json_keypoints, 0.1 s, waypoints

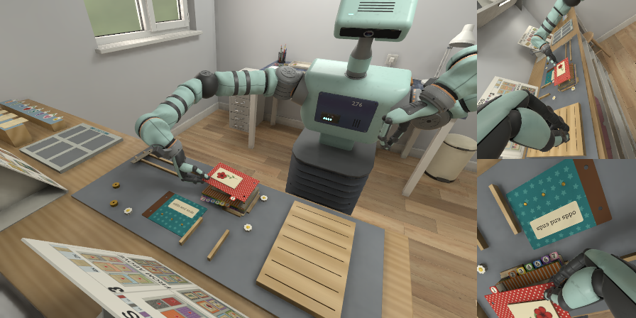R 566 -292 898, -31 91 -26, 7 -25 -96, 0, tips 13 35 104, 18 42 105, 1 43 104. L 383 126 1053, 0 0 -100, -54 84 0, 0, tips 12 -34 104, 18 -42 105, 4 -41 105. Base. Camera 979 37 1345, -72 -38 -58, -48 88 2
{"right": {"points": [603.3, -401.7, 929.9, 565.6, -289.4, 907.9, 566.9, -294.5, 888.7], "thumb": [13.0, 35.3, 103.6], "index": [17.8, 42.2, 105.2], "middle": [1.4, 42.6, 104.1]}, "left": {"points": [383.8, 126.2, 1172.7, 378.1, 134.5, 1052.7, 388.8, 117.6, 1052.7], "thumb": [12.3, -34.3, 104.2], "index": [18.0, -42.0, 105.3], "middle": [3.5, -40.8, 104.9]}, "base": [0.0, 0.0, 0.000]}

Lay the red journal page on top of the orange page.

{"right": {"points": [603.4, -400.6, 924.6, 565.8, -288.3, 902.7, 567.5, -293.5, 882.8], "thumb": [17.9, 66.3, 84.4], "index": [14.8, 18.2, 91.0], "middle": [4.4, 33.1, 98.3]}, "left": {"points": [384.1, 127.3, 1172.5, 378.5, 135.1, 1052.5, 389.4, 118.3, 1052.6], "thumb": [13.3, -37.9, 103.0], "index": [17.6, -38.5, 104.3], "middle": [3.6, -40.1, 104.5]}}
